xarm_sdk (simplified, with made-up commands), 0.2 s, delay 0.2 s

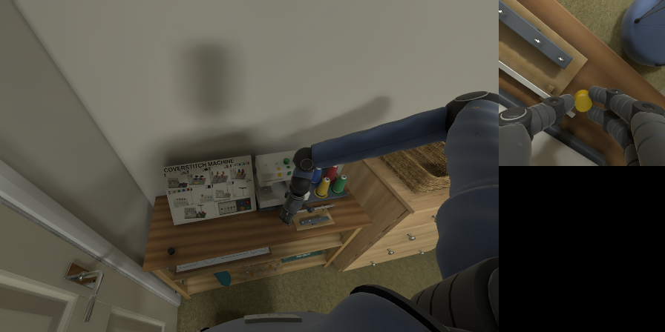R 541 -313 60, 0 1 -100, -55 83 0, 17, tips 0 -21 176, 15 18 178, -15 19 178. Base. Camera 136 -26 875, 69 -15 -71, -22 -98 0
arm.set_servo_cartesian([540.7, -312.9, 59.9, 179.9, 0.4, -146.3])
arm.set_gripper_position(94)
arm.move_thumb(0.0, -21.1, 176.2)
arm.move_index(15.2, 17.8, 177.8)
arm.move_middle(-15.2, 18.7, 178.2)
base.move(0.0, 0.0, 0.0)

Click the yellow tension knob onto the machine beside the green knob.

arm.set_servo_cartesian([560.6, -313.4, 160.7, 179.9, -0.1, -141.6])
arm.set_gripper_position(9)
arm.move_thumb(0.0, -7.0, 171.2)
arm.move_index(15.2, 8.8, 174.8)
arm.move_middle(-15.2, 6.7, 174.2)
base.move(0.1, 0.0, 0.0)
